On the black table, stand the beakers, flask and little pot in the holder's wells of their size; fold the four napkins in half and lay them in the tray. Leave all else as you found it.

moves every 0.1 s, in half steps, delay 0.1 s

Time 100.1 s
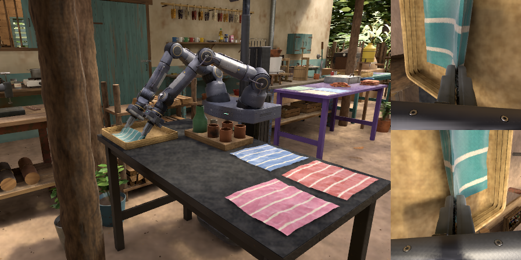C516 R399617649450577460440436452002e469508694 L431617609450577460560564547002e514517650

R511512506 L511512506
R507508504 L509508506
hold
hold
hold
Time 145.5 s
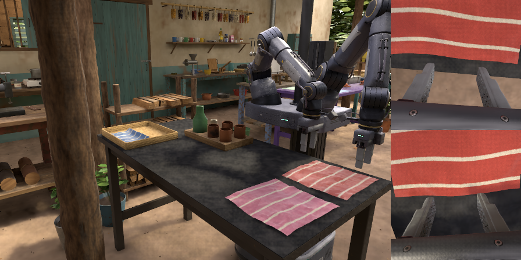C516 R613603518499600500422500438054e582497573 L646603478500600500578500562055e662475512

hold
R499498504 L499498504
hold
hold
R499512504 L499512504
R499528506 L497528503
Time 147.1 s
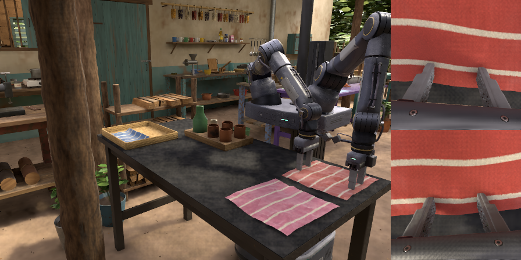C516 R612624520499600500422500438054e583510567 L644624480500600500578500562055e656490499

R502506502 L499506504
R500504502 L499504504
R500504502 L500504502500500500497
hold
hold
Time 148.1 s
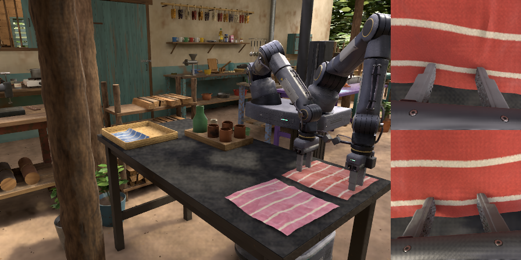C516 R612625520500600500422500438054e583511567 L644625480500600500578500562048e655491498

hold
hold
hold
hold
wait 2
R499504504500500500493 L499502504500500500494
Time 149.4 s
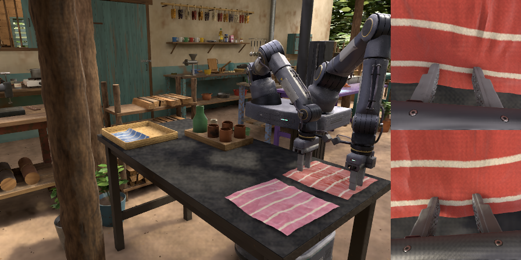C516 R612625520500600500422500438042e583511567 L644625480500600500578500563043e655491498

hold
hold
hold
R499504504500500500494 L501502504500500500494
hold
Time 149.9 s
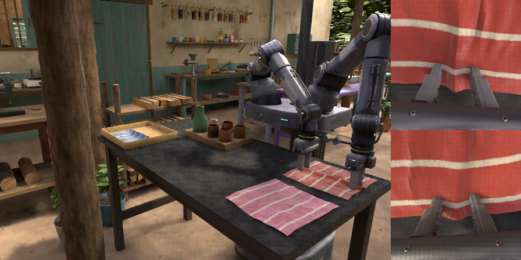C516 R612625520500600500422500438031e583511567 L644625480500600500578500562031e655491498

hold
hold
R499504504500500500493 L499502504502500500493
hold
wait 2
R499504504500500500494 L500502502500500500494
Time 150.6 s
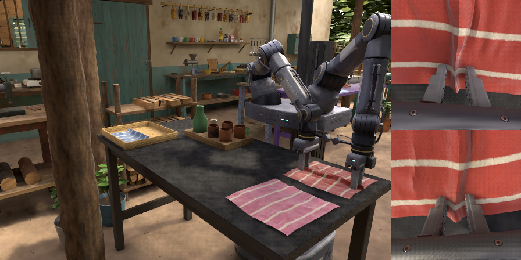C516 R612625520500600500422500438024e583511567 L644625480500600500578500562024e655491498

hold
hold
hold
R501504504500500500493 L501502504500500500493
hold
hold
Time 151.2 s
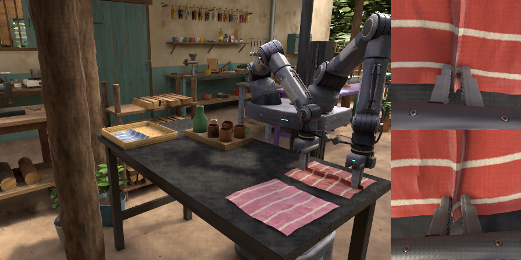C516 R612625520500600500422500438013e583511567 L644625480500600500578500562012e655491498

hold
R499504504500500500496 L501502504500500500496
hold
R499504504500500500497
hold
R499504504500502500497 L500502502500502500497
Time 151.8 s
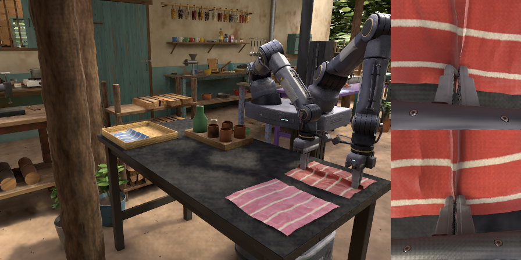C516 R612625520500600500422500438002e583511567 L644625480500600500578500563006e655491498

hold
hold
hold
L501502504502500500497
hold
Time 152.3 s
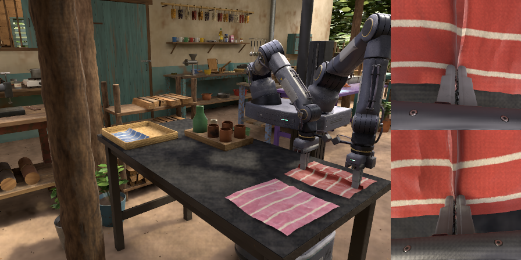C516 R612625520500600500421500438002e583511567 L644625480500600500578500562002e655491498

L502502502500500500500
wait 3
R499494504 L501494504
R499484504 L501484504
R500470502 L500470502
R501458504 L500458502
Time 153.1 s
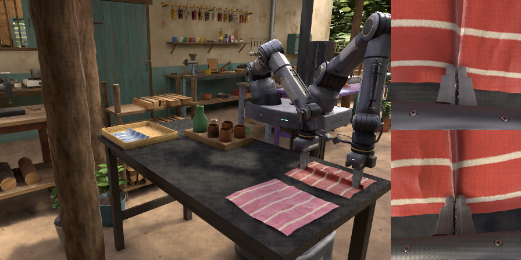C516 R612623520500600500421500438002e582508568 L644623480500600500578500562002e656488500

R502448502 L500448502
R502444502 L502442502
R500442502 L500440502
R500440502 L500440502
R500438502 L500440502
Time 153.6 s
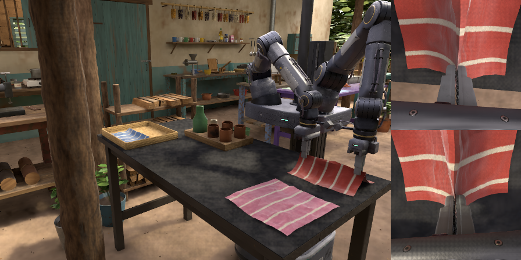C516 R612609520500600500421500438002e581499572 L644609480500600500578500562002e660478509

R501440504 L501440504
R499440504 L497440503
R493440505 L491440504
R473446510500500502500 L473444510500500502500
R451454516497500505500 L451452516497500505500
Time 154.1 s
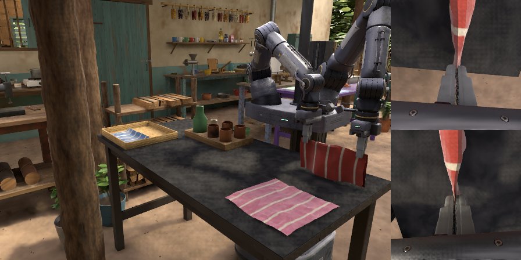C516 R611593521500600500421500438002e578489578 L643593480500600500578500562002e663468520

R425468522496500507500 L427468523494500507500
R410484529494500507500 L412484528494500507500
R403494532494500507500 L403494530494500507500
R403496530494500509500 L403496530494500509500
R403496530494500509500 L401496531494500509500
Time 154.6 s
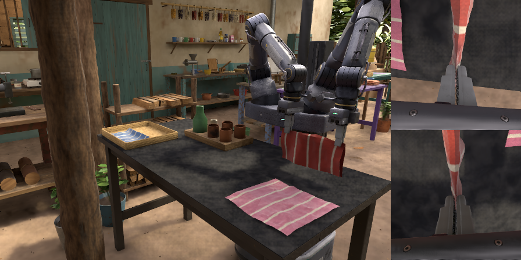C516 R589588527494600495422492438002e567480587 L621588486494600495578508562002e657466522

R405496530494500509500 L405496532494500509500
R403496532494500509500 L403496530494500509500e445500500
R403496532494500509500 L403496530494500509500e440500501
R403496530494500507500 L403494530492500507500e442504504
R403494530494500507500 L405494530492500508500e441506505
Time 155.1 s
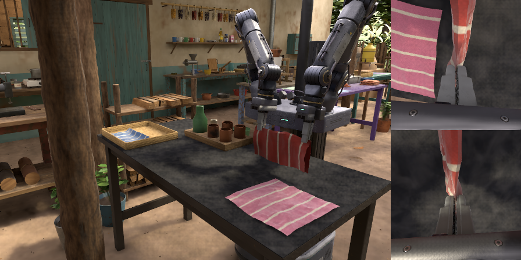C516 R563587534487599489423483439002e557475597 L595587494487599490577517561002e642466523

R403494530494500509500 L405496530494500509500
R403494530494500509500 L403494530494500509500
R405496530494500509500 L403494530494500509500
R405496530494500509500 L403494530494500509500
R405496530494500509500 L405496530494500507500
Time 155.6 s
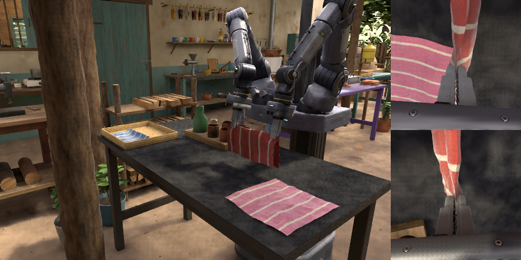C516 R536586542480597484424474440002e548473607 L568586501480597484576526560002e626468526

R405494530494500507500 L405496530494500507500
R405494530494500507500 L406494528494500509500
R404494528494500509500 L406494528492500508500
R406496528494500509500 L405494530492500508500
R403496530494500509500 L405494530494500509500
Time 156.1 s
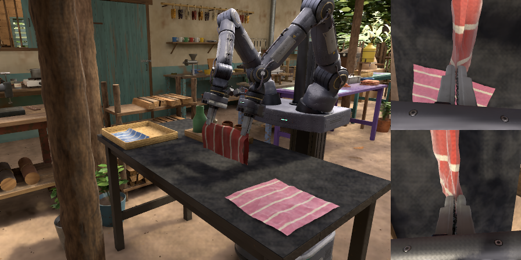C516 R510585549473594479427466441002e539474616 L542585509474594479574534559002e608473533

R405494530492500508500 L406494528494500509500
R406494526492500508500 L408496529494500509500
R406494528494500509500 L406494528494500509500
R406494528494500509500 L406494528494500509500
R408494529494500507500 L408494529494500509500
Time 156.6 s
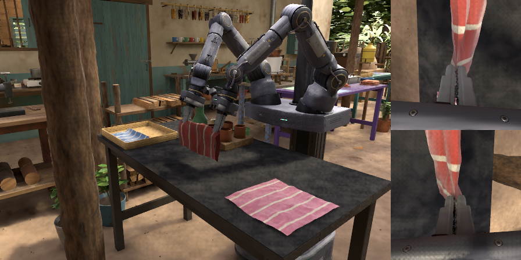C516 R484584557466590474429457443002e530478625 L516584516467591474571542557002e594481541

R410494527494500507500 L410494529494500509500
R421496525494500507500 L421494524494500507500
R436496519494500507500 L436496519495500505500
R456496513 L456496513497500505500
R474496508499500504500 L474496508
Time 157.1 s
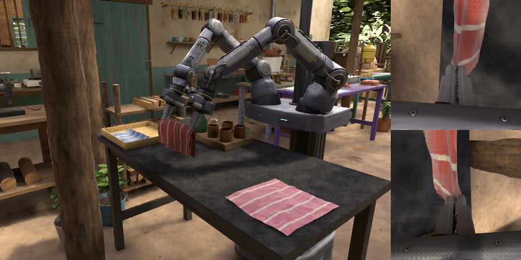C516 R462583563462587469432451446002e522485632 L494583523462587469568549555002e583491548

R489496504 L489496504
L500498502
hold
hold
hold
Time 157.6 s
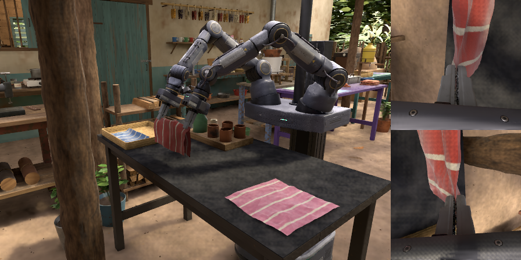C516 R460583564461587469433450446002e521485632 L492583524461587469568550554002e582492548

hold
L505498497
R505496497 L505500495
hold
R504498499
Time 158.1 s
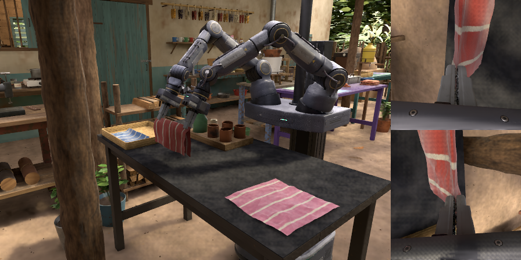C516 R460583563461587469433450446002e521485632 L492583523461587469568550554002e583492548

hold
hold
hold
B502496500
B508485500
